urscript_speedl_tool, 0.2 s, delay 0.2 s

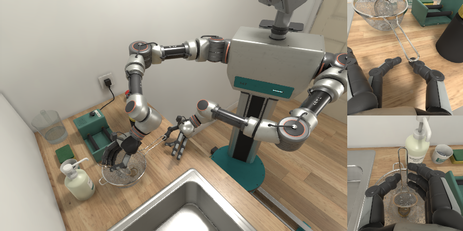R -274 644 420, -67 57 -48, -62 -6 79, 12, tips 0 -18 145, 23 13 146, 0 12 146, -23 11 146. L -69 722 595, -83 47 -29, -33 0 94, 14, tips 0 17 145, 23 -102 129, 0 -15 147, -23 -103 129. Base. Camera 769, -3 68 73, 100 5 0

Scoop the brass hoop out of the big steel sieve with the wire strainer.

speedl(in_tool([0.009, 0.006, 0.022, -0.11, 0.10, 0.05]), a=5) # right
rq_move(255) # right
set_thumb([0.000, 0.000, 0.000]) # right
set_index([0.000, 0.000, 0.000]) # right
set_middle([0.000, 0.000, 0.000]) # right
set_ring([0.000, 0.000, 0.000]) # right
speedl(in_tool([0.000, 0.000, 0.000, 0.00, 0.00, 0.00]), a=5) # left
rq_move(226) # left
set_thumb([0.000, 0.000, 0.000]) # left
set_index([0.000, 0.000, 0.000]) # left
set_middle([0.000, 0.000, 0.000]) # left
set_ring([0.000, 0.000, 0.000]) # left
set_base([0.000, 0.000, 0.00])
